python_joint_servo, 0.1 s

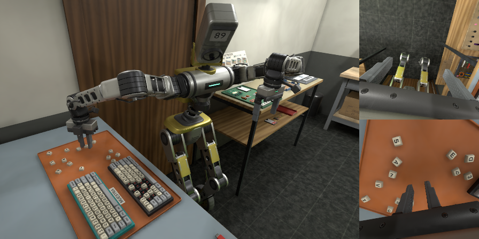R joints 124 49 84 107 74 66 70, -27 -595 61, 1 0 -100, 69 73 0, 25. L joints 111 16 -84 91 -69 101 -102, 398 13 243, 0 0 -100, 0 -100 0, 110. Torso joints 378. Base. Camera 822 -720 619, -71 52 -47, 57 82 4
right.servo_j([2.162, 0.854, 1.460, 1.863, 1.287, 1.146, 1.223])
right.gripper.move(0.025)
left.servo_j([1.934, 0.278, -1.459, 1.584, -1.211, 1.768, -1.778])
left.gripper.move(0.110)
torso.move(0.378)
base.move(0.000, 0.000, 0.000)

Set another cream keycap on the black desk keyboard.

right.servo_j([2.147, 0.983, 1.410, 1.755, 1.315, 1.202, 1.524])
